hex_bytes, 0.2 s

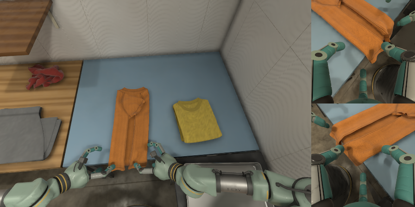R -36 698 154, -64 64 42, 74 39 55, 93, tips 0 -55 147, 47 27 147, -47 27 147. L -219 694 138, 56 65 52, 83 -38 -41, 91, tips 0 54 146, 46 -27 147, -46 -27 147. Base. Camera 729, 0 86 52, 100 0 0

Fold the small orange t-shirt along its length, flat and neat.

8008058478008008004F08007F28008178138017EB8078007F77F382C8008008005A7800800800800800800800800800800800800
